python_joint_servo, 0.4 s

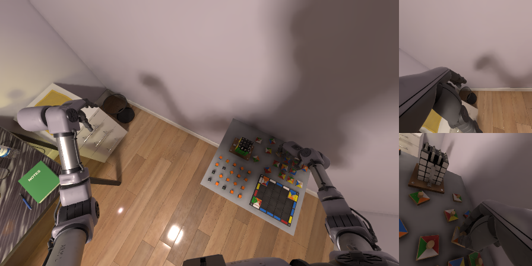R joints -6 38 67 73 -39 -51, 366 -531 40, -1 0 -100, 96 29 -1, 4, tips 15 35 124, 21 56 125, 5 53 125, -11 40 61, -27 38 55. L joints 25 25 93 25 -81 1, 592 425 338, 0 0 -100, -100 0 0, 96, tips 15 12 123, 26 -105 124, 5 -106 125, -16 -106 122, -40 -102 103. Torso joints 719. Base. Camera 215 -8 946, 36 -5 -93, -14 -99 0
right.servo_j([-0.109, 0.668, 1.176, 1.268, -0.672, -0.889])
right.gripper.move(0.004)
right.move_thumb(0.015, 0.035, 0.124)
right.move_index(0.021, 0.056, 0.125)
right.move_middle(0.005, 0.053, 0.125)
right.move_ring(-0.011, 0.040, 0.061)
right.move_little(-0.027, 0.038, 0.055)
left.servo_j([0.443, 0.441, 1.615, 0.439, -1.408, 0.019])
left.gripper.move(0.096)
left.move_thumb(0.015, 0.012, 0.123)
left.move_index(0.026, -0.105, 0.124)
left.move_middle(0.005, -0.106, 0.125)
left.move_ring(-0.016, -0.106, 0.122)
left.move_little(-0.040, -0.102, 0.103)
torso.move(0.719)
base.move(0.000, 0.000, 0.000)

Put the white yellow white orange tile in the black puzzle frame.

right.servo_j([-0.253, 0.551, 1.350, 0.419, -0.493, 0.263])
right.gripper.move(0.000)
right.move_thumb(0.016, 0.043, 0.122)
right.move_index(0.021, 0.051, 0.123)
right.move_middle(0.005, 0.050, 0.123)
right.move_ring(-0.011, 0.042, 0.056)
right.move_little(-0.027, 0.039, 0.053)
left.servo_j([0.442, 0.441, 1.615, 0.437, -1.407, 0.019])
